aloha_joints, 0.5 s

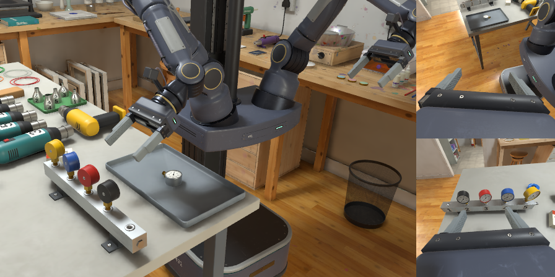R joints 96 19 69 117 65 -64 118, 336 -616 132, 14 -85 -50, -99 -16 0, 90. L joints -5 25 0 85 29 78 70, 463 64 215, -14 -74 -66, -96 27 -11, 110. Torso joints 409. Camera 1061 -972 545, -70 56 -44, 61 79 5
[-0.095, 0.430, 0.004, 1.491, 0.513, 1.355, 1.221, 1.00, 1.672, 0.323, 1.211, 2.040, 1.141, -1.118, 2.053, 0.82, 0.409]

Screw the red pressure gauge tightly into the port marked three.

[-0.095, 0.430, 0.004, 1.491, 0.513, 1.354, 1.221, 1.00, 1.877, 0.087, 1.368, 1.918, 1.727, -0.903, 1.667, 0.82, 0.409]
